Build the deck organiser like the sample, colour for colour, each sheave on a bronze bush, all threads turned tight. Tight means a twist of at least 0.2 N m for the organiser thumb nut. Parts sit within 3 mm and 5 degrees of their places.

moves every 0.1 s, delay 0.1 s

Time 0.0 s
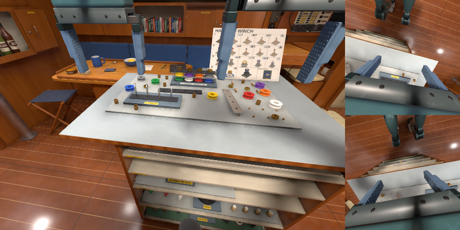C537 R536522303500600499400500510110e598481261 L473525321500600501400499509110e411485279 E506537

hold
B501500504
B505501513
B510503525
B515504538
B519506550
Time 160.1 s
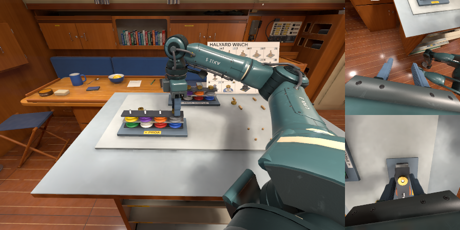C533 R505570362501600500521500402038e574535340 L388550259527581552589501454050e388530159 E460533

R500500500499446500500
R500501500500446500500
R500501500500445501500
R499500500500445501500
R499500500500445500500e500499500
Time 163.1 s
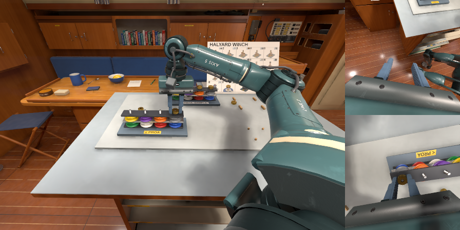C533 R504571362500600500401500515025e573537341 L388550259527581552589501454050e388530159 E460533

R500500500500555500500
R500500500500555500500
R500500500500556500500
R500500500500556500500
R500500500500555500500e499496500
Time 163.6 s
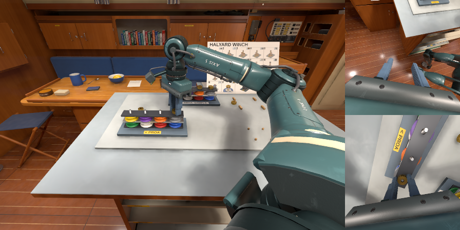C533 R505571362500600500461500592025e573537340 L388550259527581552589501454050e388530159 E460533

R499500501499555500500
R499500501499555500500
R499500501500556500500
R500500501500556500500
R500500501500555500500
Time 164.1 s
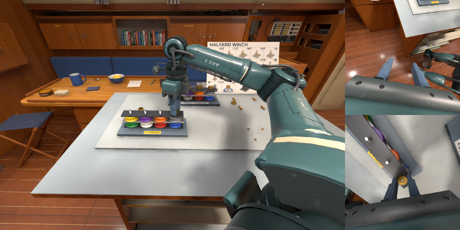C533 R504571362501600499550500587025e573536341 L388550259527581552589501454050e388530159 E460533

R500500501500556500500e501495499
R500500501500556500500
R500500500500556500500
R500500500500557500500
R500500500500556500500
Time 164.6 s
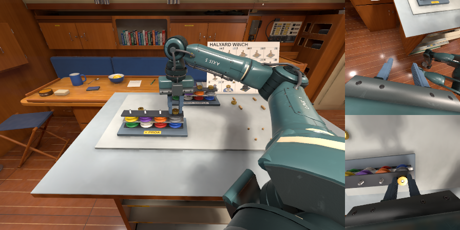C533 R504571362500600499600500491026e574535340 L388550259527581552589501454050e388530159 E460533

R500500500500556500500
R500500500500557500500
R499500500500553500500
R499500500500533500500
hold
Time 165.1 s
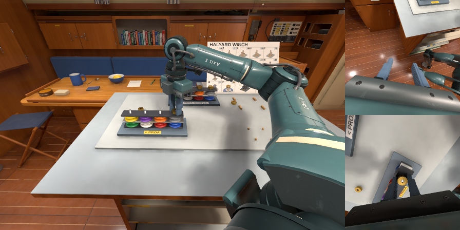C533 R504571362501600500559500419026e574535340 L388550259527581552589501454050e388530159 E460533

R500500501500503500500
hold
R499500500500503500500
R499500500500515500500e501495499
R499500500500528500500
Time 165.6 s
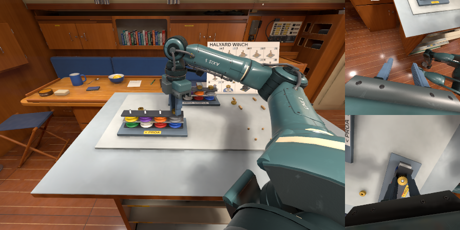C533 R504571362501600500552499414025e573535340 L388550259527581552589501454050e388530159 E460533

R500500501500535500500
R500500501500533500500
R500500501500522500500
R500500501500509500500
hold
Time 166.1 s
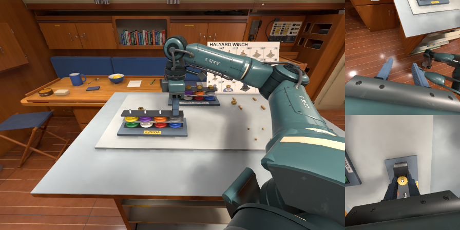C533 R504571362501600499506499400025e574534340 L388550259527581552589501454050e388530160 E460533

hold
R500500501500481500512
R500500501500462500500
R500500500500454500500
R500500500500453500500
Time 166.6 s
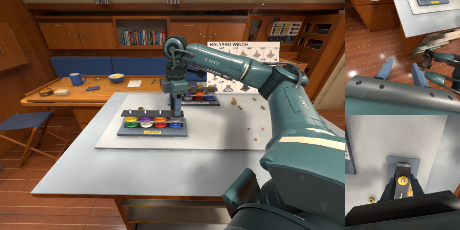C533 R504571362501600499539499408037e573534340 L388550259527581552589501454050e388530159 E460533

R500500500500453500500
R500500500500454500500
R500500500500453500500e502498499
R500500500500454500500
R500500500500454501500
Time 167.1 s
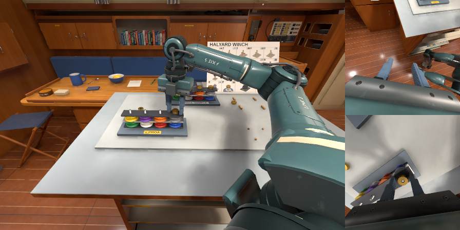C533 R504571362501600499598499479037e573535340 L388550259527581552589501454050e388530159 E460533

R500500500500454500500
R500500500500453500500
R501498499500456500509
R507487499500470500500
R514477498500485500500
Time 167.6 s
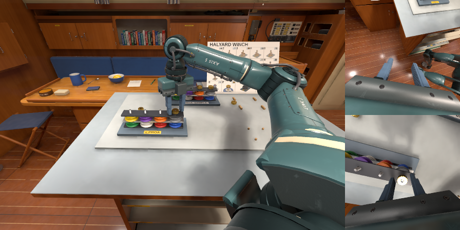C533 R506569362501600499585500553046e574535340 L388550259527581552589501454050e388530159 E460533

R525479496500488500500
R536488494500485500500
R542496493500483500500
R542501493500482500500
R541504493500482500500
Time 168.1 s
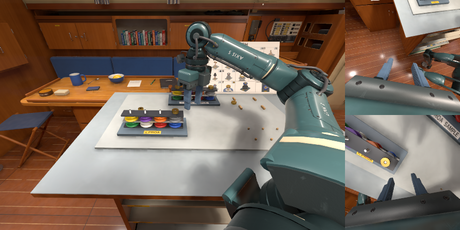C533 R524563359500600500567500575046e588537333 L388550259527581552589501454050e388530159 E460533

R542506493500482500500
R542507493500482499500
R541507494500482499500
R541508494499482500500
R542509493499482500500
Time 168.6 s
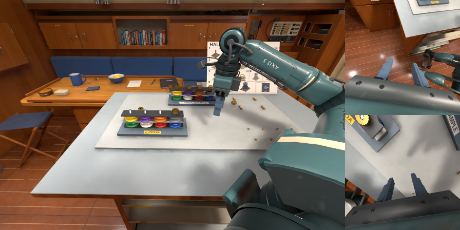C533 R546567356500600500538500592046e604541318 L388550259527581552589501454050e388530159 E460533

R542509493500482500500
R541509493500482499500
R541509493500482499500
R541509494500482500500e517497465
R541508494500482500500e515488463 Le500500500
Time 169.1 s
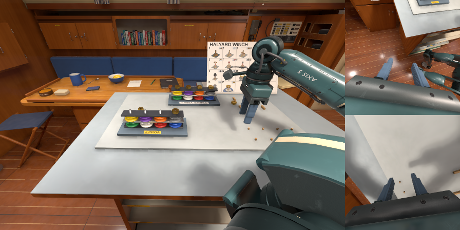C533 R567571353500600500509500600046e613544304 L388550259527581552589501454050e388530159 E460533

R542508493500482499500e513485462
R541508493500482500500e510483463
R541508494500482500500e507481466
R542508494500482499500e504483471
R542508493500482499500e503492475
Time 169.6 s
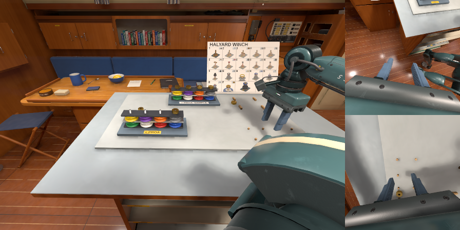C533 R589576350500600500476501597046e619536284 L388550259527581552589501454050e388530159 E460533

R541509493500482500500e502500480
R538509494500483500500e502504482
R531510495500486500500
R522511496500490500500
R511508498500495499500
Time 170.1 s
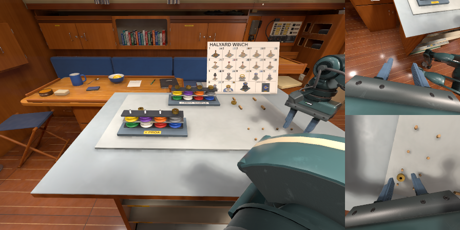C533 R610581346500600500448500585046e621536273 L388550259527581552589501454050e388530159 E460533

hold
R500500500
R500500500500500500500
hold
R500501500
R501505500
R501511501
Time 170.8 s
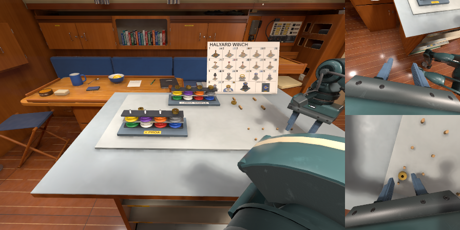C533 R611582346501600500446501584046e621536272 L388550259527581552589501454050e388530159 E460533

R501513501
R500513500
R500509500
R500504500
R500501500
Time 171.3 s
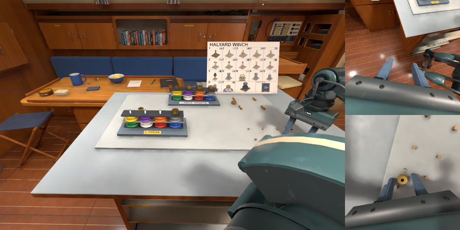C533 R611588346501600499446501584046e621536272 L388550259527581552589501454050e388530159 E460533

hold
R500500500500500500460
R500500500500500500460
R500500500500500500460
hold
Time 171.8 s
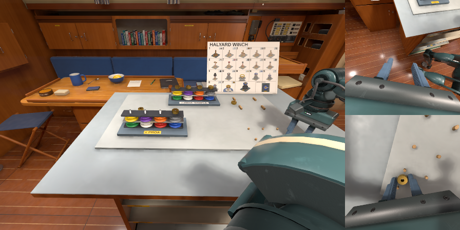C533 R611588346501600500446501584025e621536272 L388550259527581552589501454050e388530159 E460533

hold
hold
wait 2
R500483500e500500501
R497467500
R482466502500499500500
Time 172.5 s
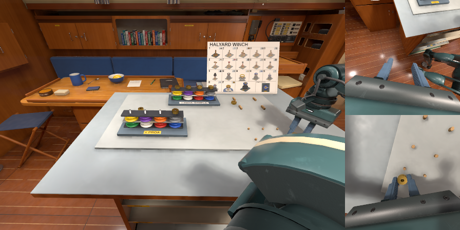C533 R611581347501600500446500584024e621536273 L388550259527581552589501454050e388530159 E460533

R465474505500498500500e498488514
R453483507500497500500e497485517
R448491508500497500500
R445495508500496501500
R445495508499496501500
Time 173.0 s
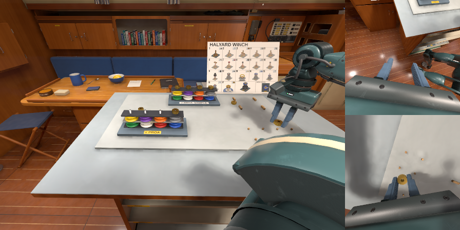C533 R586573350501600500442501581024e619531283 L388550259527581552589501454050e388530159 E460533

R447494508500497500500
R446494508500497500500
R446494507500497501500
R446495508500497501500
R446495508500496500500
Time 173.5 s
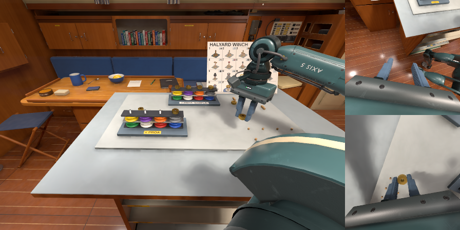C533 R557570354501600500437501578024e611533306 L388550259527581552589501454050e388530159 E460533

R446494508500496500500
R445494508500497501500
R445494508500497501500
R446494508500496500500e454513541 Le500500501
R446494508500496500500e454502535 Le500500500
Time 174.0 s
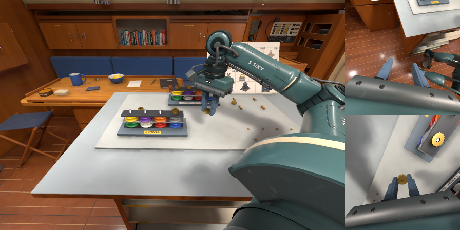C533 R527567357501600499432501573024e590543331 L388550259527581552589501454050e388530159 E460533

R445493508500497500500e454495529 Le500500500
R446495507500497501500e453494524
R447495507501496501500e456488519 Le500499500
R449496507e460483514
R459500506500498500500e467482509
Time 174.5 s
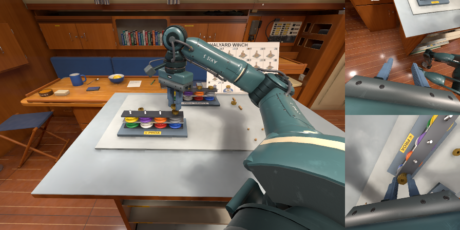C533 R498564361501600499428501569024e565538343 L388550259527581552589501454050e388530159 E460533

R471504505500498500500e477487505
R485504503
hold
hold
hold
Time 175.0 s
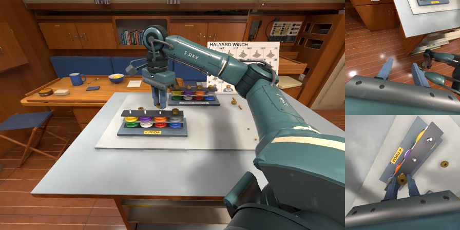C533 R490565362501600500427501568024e559535345 L388550259527581552589501454050e388530159 E460533

R501504500
R501507500e504499499
R501509500500500501500e504497499
R500508500e504499499
R500506500e503498499
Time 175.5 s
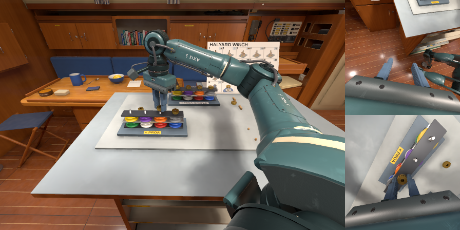C533 R491568362500600500427500568024e560535344 L388550259527581552589501454050e388530159 E460533

R500504500e500500500
R500502500e500500500
R501503500500503499500
R501502500499522499500
R501502500499542500500
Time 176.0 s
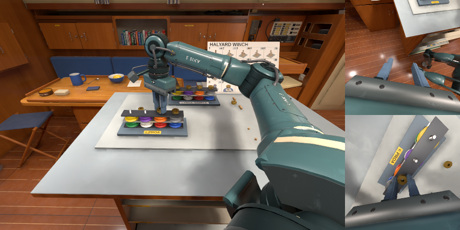C533 R491570362500600500431500572024e561534344 L388550259527581552589501454050e388530160 E460533

R501502500500552500500
R501502499500554500500
R501502499499554500500
R501502499499554500500
R501502499499554500500e499496500
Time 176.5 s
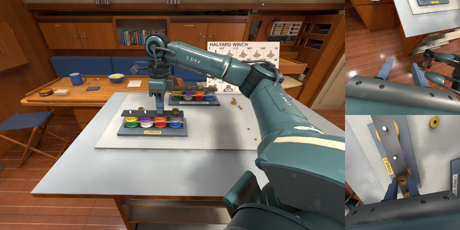C533 R491570362500600500529500596024e561534344 L388550259527581552589501454050e388530160 E460533

R500502499499554499500
R500502499499554500500
R500502499499554500500
R500502500499554500500
R500501500499554500500
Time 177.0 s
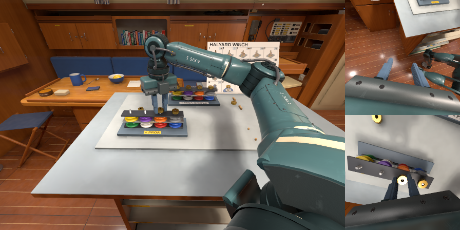C533 R491570362500600500596500528024e561533344 L388550259527581552589501454050e388530160 E460533

R500501500499554500500e502497499
R500501500499555500500
R500502500499554500500
R500502500499553500500
R500502500499554500500
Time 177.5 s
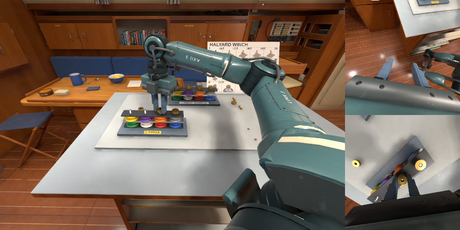C533 R490570362500600500576500435024e561532344 L388550259527581552589501454050e388530160 E460533

R500502500499551500500
R500501500500531500500
R500501500500511500500
hold
hold
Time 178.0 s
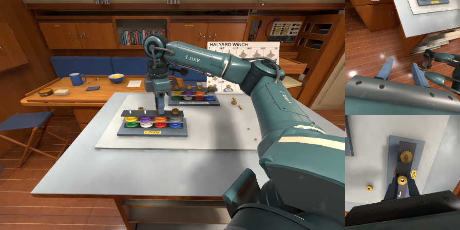C533 R490570362500600500536500407024e561532344 L388550259527581552589501454050e388530159 E460533

R500502500500500500514
hold
hold
R500499500
R501499499
R502500497
